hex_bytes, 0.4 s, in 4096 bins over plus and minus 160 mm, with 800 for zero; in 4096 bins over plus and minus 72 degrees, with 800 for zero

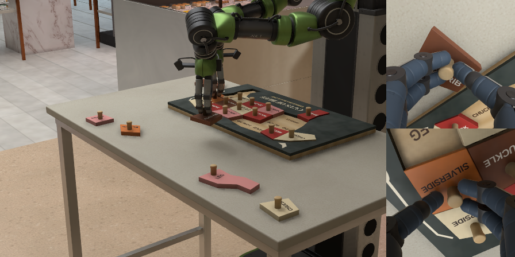R 58 576 1940, 1 100 -9, 20 -9 -98, 16, tips 0 -16 145, 12 16 146, -12 17 146. L 25 530 1631, -2 100 -8, 22 9 97, 2, tips 0 10 145, 12 -9 146, -12 -11 147. Base. Camera 1475, -1 34 94, 100 2 0

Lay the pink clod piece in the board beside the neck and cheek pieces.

69D8746A37FF800806D678008008008008008008007E28006FF9517C78037D15EFFFF800800800800800800800800800800800800
